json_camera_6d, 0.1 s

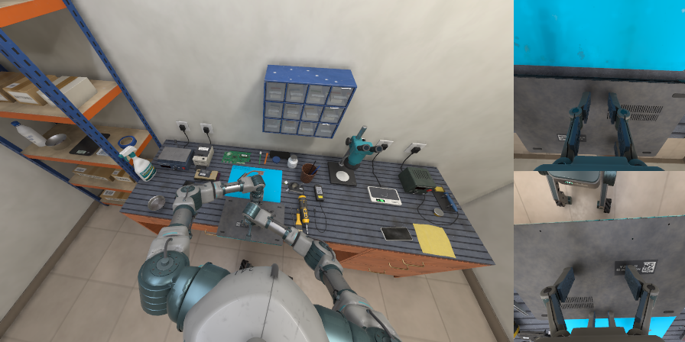R -21 301 944, 1 55 84, -99 -12 9, 82. L -2 197 1016, -2 63 78, 99 12 -7, 29. Base. Camera 1734, 0 -59 -81
{"right": {"position": [-0.021, 0.301, 0.944], "rotation": [-0.149, 0.828, -0.540, -0.989, -0.121, 0.088], "gripper": 0.082}, "left": {"position": [-0.002, 0.197, 1.016], "rotation": [0.142, -0.767, 0.625, 0.990, 0.122, -0.075], "gripper": 0.029}, "base": [0.000, 0.000, 0.000]}

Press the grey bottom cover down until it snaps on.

{"right": {"position": [-0.021, 0.301, 0.948], "rotation": [-0.150, 0.831, -0.535, -0.989, -0.122, 0.087], "gripper": 0.082}, "left": {"position": [-0.002, 0.200, 1.017], "rotation": [0.142, -0.765, 0.628, 0.990, 0.122, -0.075], "gripper": 0.029}, "base": [0.000, 0.000, 0.000]}
